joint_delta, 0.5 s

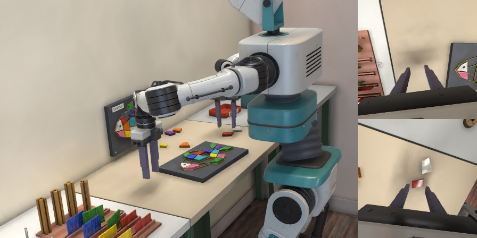R joints 84 62 -102 114 -100 76 -44, 398 -281 54, 0 0 -100, -99 -14 0, 54. L joints 88 67 -103 114 -96 77 -130, 400 315 74, 0 0 -100, 3 -100 0, 49. Torso joints 385. Base. Camera -524 1591 751, 50 -81 -30, -86 -51 -8

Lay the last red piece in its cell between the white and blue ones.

R491499479482487471495500 L499499499500499499501500 T501 B500500500
